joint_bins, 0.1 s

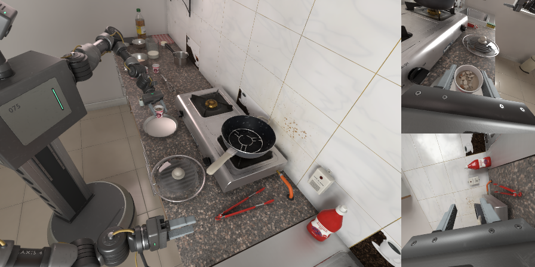R joints 97 27 -137 79 36 -13 -166, 777 -120 245, 77 64 -7, -4 -6 -100, 55. L joints 89 110 -128 129 0 9 -121, 365 425 128, 74 -52 -42, -57 -82 0, 54. Torso joints 724. Camera 862 -353 866, -22 68 -70, 93 36 6

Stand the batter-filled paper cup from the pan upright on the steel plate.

127 128 128 127 129 128 128 127 123 122 122 125 140 128 126 123 130
